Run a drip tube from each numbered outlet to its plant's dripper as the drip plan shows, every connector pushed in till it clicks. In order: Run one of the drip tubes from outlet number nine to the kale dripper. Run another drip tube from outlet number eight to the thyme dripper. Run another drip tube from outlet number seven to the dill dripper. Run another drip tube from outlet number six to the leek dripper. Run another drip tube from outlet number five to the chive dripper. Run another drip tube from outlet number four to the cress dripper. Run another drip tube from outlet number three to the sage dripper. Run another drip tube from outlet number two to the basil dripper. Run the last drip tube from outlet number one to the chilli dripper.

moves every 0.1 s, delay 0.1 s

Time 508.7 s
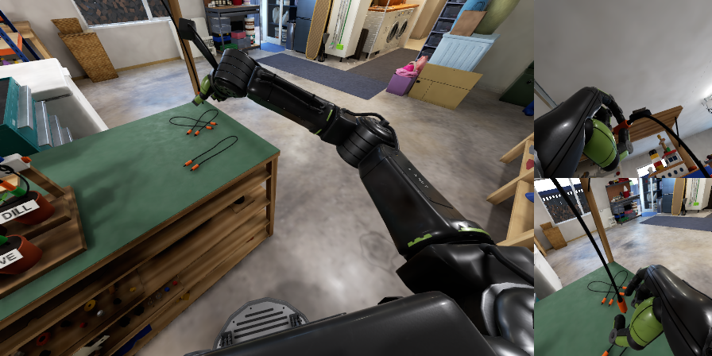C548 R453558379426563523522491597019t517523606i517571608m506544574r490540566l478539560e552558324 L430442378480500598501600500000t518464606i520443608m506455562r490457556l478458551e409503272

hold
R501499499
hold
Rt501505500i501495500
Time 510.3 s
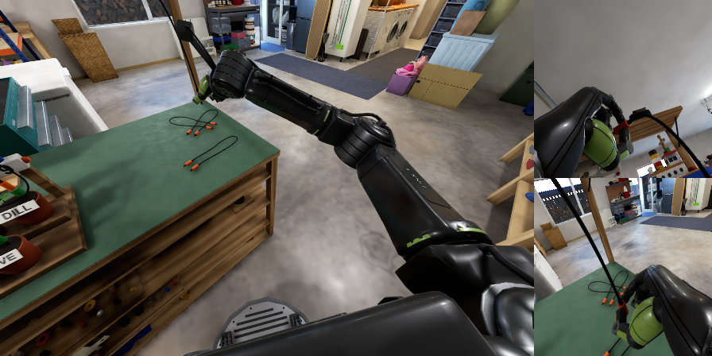C548 R452558380426563523522491597003t517532607i518557609m506544574r490540566l478539560e551559324 L430442378480500598501600500001t518465606i520443607m506455562r490457556l478458551e408503272

Rt501507496i501494496m500500497l501500497
Rt500508496i501491496m500500497r500500497
Rm500500497r500500497l501500498
Rt500505497i501493497r500500498l500500498
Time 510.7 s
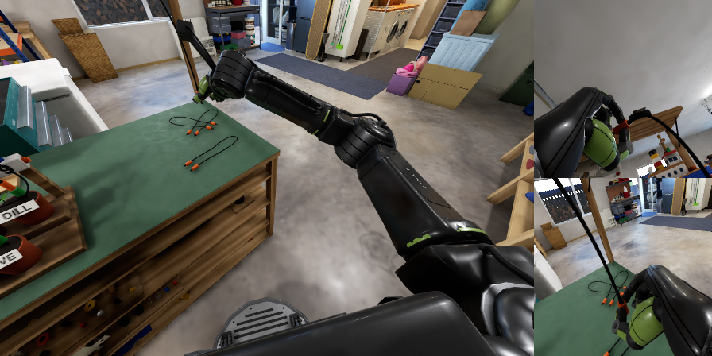C548 R452558380426563523522491597002t518533606i518557608m507544570r490540563l479539557e551559324 L430442378480500598501600500001t518465606i520443607m506455562r490457556l478458551e408503272

Rt500502499i500498499m500500501r500500501l500500501
Rt500499499i500501499m500500502
Rt501496501i500504499
Rt500494501i499505499
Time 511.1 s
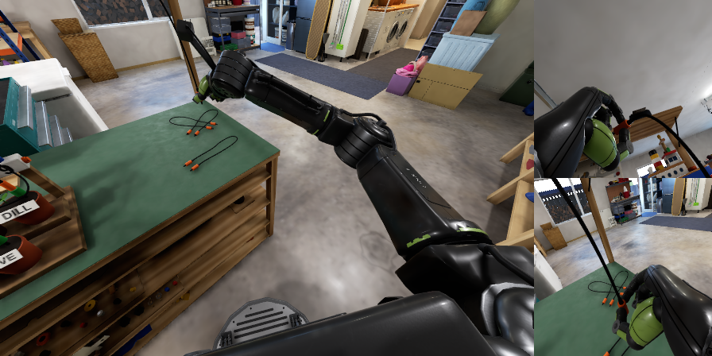C548 R452558380426563523522491597003t518533606i518558608m507544570r490540562l479539557e551559324 L430442378480500598501600500001t518465606i520443607m506455562r490457556l478458551e408503272

Rt500494500i499508500m500500502r500500502l500500501
Rt499499499i499505500l500500502
Rm500500502r500500502
Rm500500502r500500502
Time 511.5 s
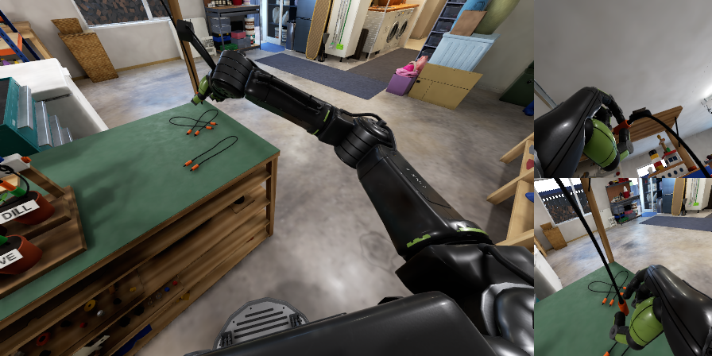C548 R452558380426563523522491597012t518527607i517565607m507544572r490540564l479539558e551559324 L430442378480500598501600500001t518465606i520443607m506455562r490457556l478458551e408503272

hold
Rl500500501
hold
hold
R500501499t500505500i500495500
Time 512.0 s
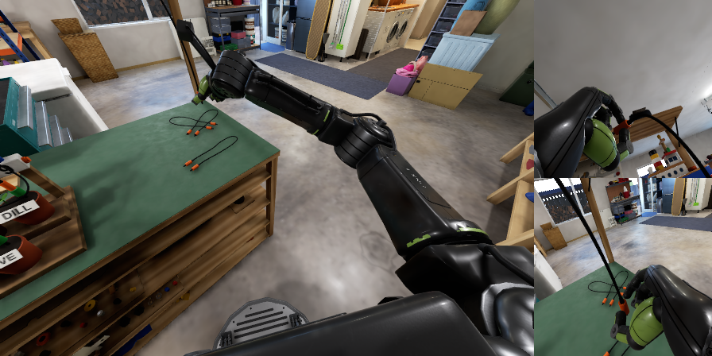C548 R452558380426563523522491597011t517529606i517566607m507544574r490540566l478539560e551559324 L430442378480500598501600500001t518465606i520443607m506455562r490457556l478458551e408503272

R499503500e499500500
Ri500495500e500498500
Ri500495500
Rt500501500i500495500
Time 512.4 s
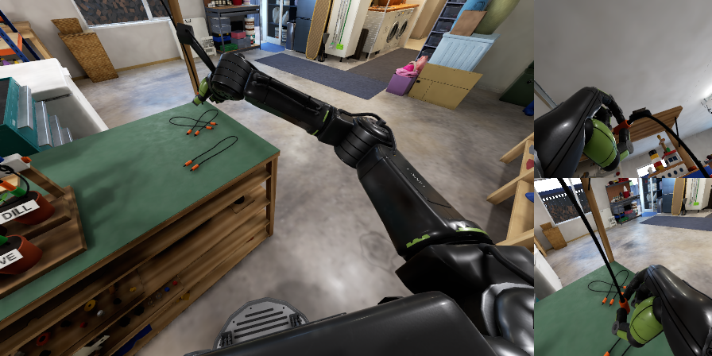C548 R452559380426563523522491597004t517533606i518560608m507544574r490540566l478539560e551559324 L430442378480500598501600500001t518465606i520443607m506455562r490457556l478458551e408504272

Rt500499500i500499500
Rt501501498i501498498r500500499l500500499
Rt501504497i501496497m500500497r500500497l500500497
Rt501507497i501494497l501500497
